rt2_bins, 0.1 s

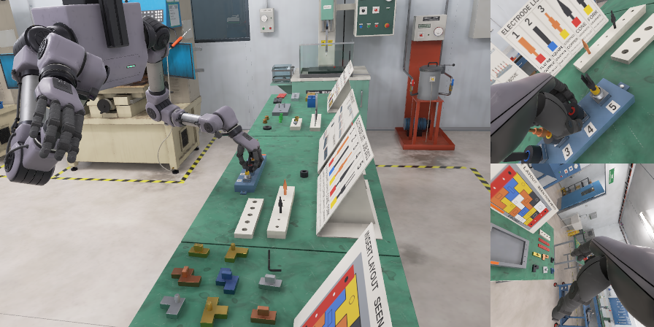R 483 -506 443, 2 -57 -82, 96 -23 19, 96, tips 15 -12 123, 26 105 124, 5 106 125, -16 106 122, -40 102 103. L 342 351 64, 0 1 -100, -99 -15 0, 28, tips 15 -27 124, 23 -70 125, 5 -69 125, -11 -41 66, -27 -37 59. Base. Camera 1120 -871 666, -51 78 -38, 85 53 -6

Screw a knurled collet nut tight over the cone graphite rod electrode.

0 128 128 128 128 128 128 0 128 128 128 128 128 128 128 128 128 128 128 128 128 128 128 128 128 128 128 128 87 226 128 126 128 128 129 128 128 129 128 128 128 128 128 128 128 128 128 128
